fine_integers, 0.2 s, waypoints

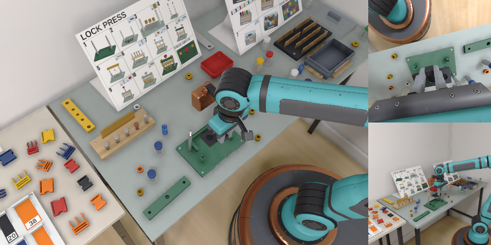R 424 55 131, 0 0 -100, 36 93 0, 21. Camera 304 525 949, 26 -47 -84, -88 -48 0
42377,5476,13142,5822,30868,-15,2091

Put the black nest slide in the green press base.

42051,5720,8461,5730,30861,12,26
